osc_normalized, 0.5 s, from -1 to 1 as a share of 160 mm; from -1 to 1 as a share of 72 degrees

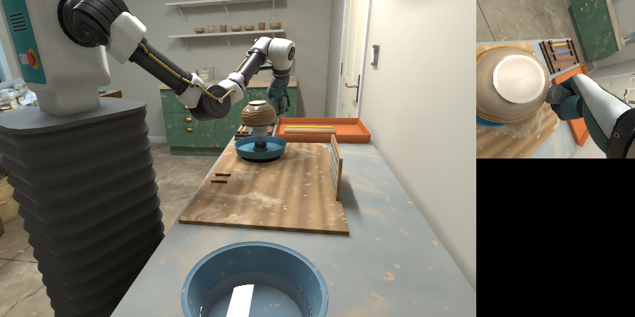R 559 -343 167, 5 -29 -96, 56 80 -21, 0, tips 15 47 121, 23 58 125, 4 57 125, -12 53 121, -27 55 109. Base. Camera -406 -890 412, 73 58 -36, 60 -80 -5

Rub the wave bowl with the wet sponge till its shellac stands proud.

[0.004, 0.052, 0.011, -0.003, -0.003, 0.033, 1.00, 0.000, 0.000, 0.000, 0.000, 0.000, 0.000, 0.000, 0.000, 0.000, 0.000, 0.000, 0.000, 0.000, 0.000, 0.000, 0.002, 0.002, 0.000]
